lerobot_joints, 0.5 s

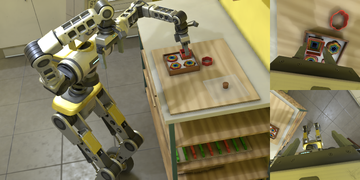R joints 161 28 -115 87 -31 107 -126, 315 -132 417, 0 0 -100, 0 -100 0, 110. L joints 106 99 -102 113 -97 91 54, 325 487 76, 9 9 -99, 65 -76 0, 53. Torso joints 337. Base. Camera 1130 -1105 1247, -47 63 -62, 85 52 -11
{"right_j1.pos": 160.5, "right_j2.pos": 27.8, "right_j3.pos": -115.4, "right_j4.pos": 87.1, "right_j5.pos": -30.7, "right_j6.pos": 107.1, "right_j7.pos": -125.7, "right_grip.pos": 100, "left_j1.pos": 106.3, "left_j2.pos": 99.5, "left_j3.pos": -101.8, "left_j4.pos": 113.2, "left_j5.pos": -96.8, "left_j6.pos": 91.0, "left_j7.pos": 54.5, "left_grip.pos": 48, "t1.pos": 337.0, "forward.pos": 0.0, "left.pos": 0.0, "turn_left.pos": 0.0}

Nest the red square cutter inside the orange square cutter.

{"right_j1.pos": 160.5, "right_j2.pos": 27.8, "right_j3.pos": -115.4, "right_j4.pos": 87.1, "right_j5.pos": -30.7, "right_j6.pos": 107.1, "right_j7.pos": -125.7, "right_grip.pos": 100, "left_j1.pos": 105.0, "left_j2.pos": 99.7, "left_j3.pos": -102.9, "left_j4.pos": 113.0, "left_j5.pos": -97.6, "left_j6.pos": 88.6, "left_j7.pos": 54.1, "left_grip.pos": 46, "t1.pos": 337.0, "forward.pos": 0.0, "left.pos": 0.0, "turn_left.pos": 0.0}
